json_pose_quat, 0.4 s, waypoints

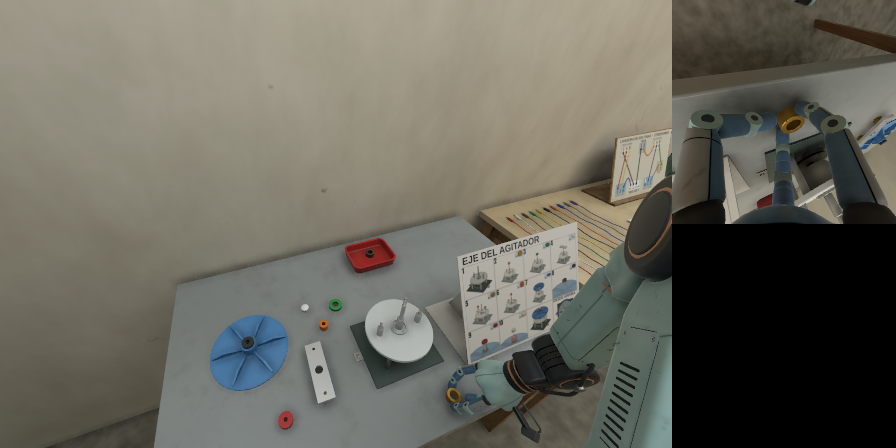R 267 -122 16, 14 43 -89, 25 86 45, 26, tips 0 -18 133, 21 11 153, -20 9 152. Base. Camera 58 200 721, 79 -9 -61, -12 -99 0
{"arm": {"position": [0.267, -0.122, 0.016], "rotation": [0.039, 0.140, 0.962, 0.230], "gripper": 0.026, "thumb": [0.000, -0.018, 0.133], "index": [0.021, 0.011, 0.153], "middle": [-0.020, 0.009, 0.152]}, "base": [0.000, 0.000, 0.000]}

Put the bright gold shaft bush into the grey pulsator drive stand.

{"arm": {"position": [0.267, -0.122, 0.024], "rotation": [0.039, 0.140, 0.963, 0.229], "gripper": 0.011, "thumb": [0.000, -0.017, 0.132], "index": [0.010, 0.007, 0.149], "middle": [-0.009, 0.007, 0.149]}}
